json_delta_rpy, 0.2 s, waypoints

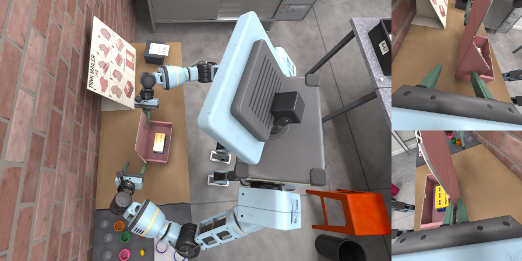R 545 -85 126, -3 78 -62, 100 4 0, 5. L 553 140 129, 2 -79 -61, -100 -2 0, 69. Base. Camera 309 223 1092, -2 -29 -96, -99 -12 6

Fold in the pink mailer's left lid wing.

{"right": {"position": {"x": 0.7, "y": -0.3, "z": 0.0}, "rotation": {"roll": 0.0, "pitch": 0.0, "yaw": -1.5}, "grip": 0.00}, "left": {"position": {"x": -4.4, "y": -17.4, "z": 0.0}, "rotation": {"roll": -0.1, "pitch": 0.1, "yaw": -0.3}}, "base": {"forward": -0.1, "left": 0.0, "turn_left": 0.0}}
